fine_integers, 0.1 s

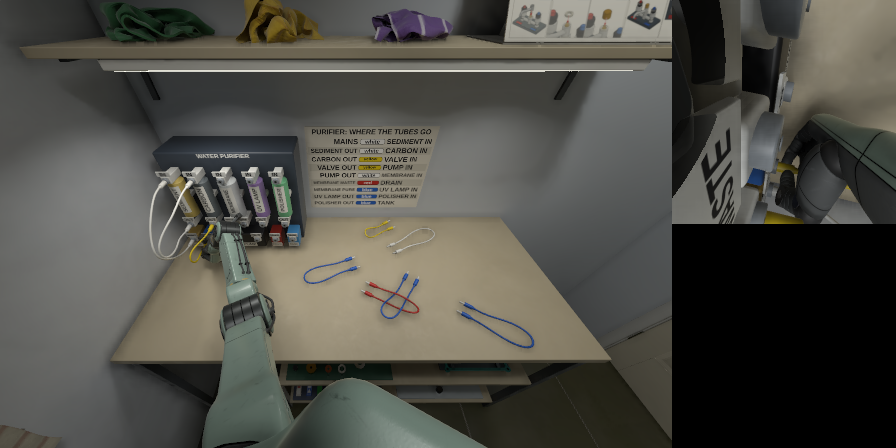R 826 -403 63, 99 1 -17, -17 7 -98, 0, tips 18 43 126, 25 68 131, 8 54 75, -14 51 68. Base. Head -63 43. Camera 66 -72 758, 33 -66 -68, -89 -45 0
82618,-40325,6337,-12846,13600,-10667,0,1798,4329,12572,2451,6762,13061,833,5395,7546,-1355,5140,6767,0,0,0,-11080,7491

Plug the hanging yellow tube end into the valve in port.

83162,-41180,7313,-12864,13489,-10816,0,2583,6850,11121,3069,4052,11128,835,5313,7600,-1348,5043,6818,16,0,-1,-11053,7491
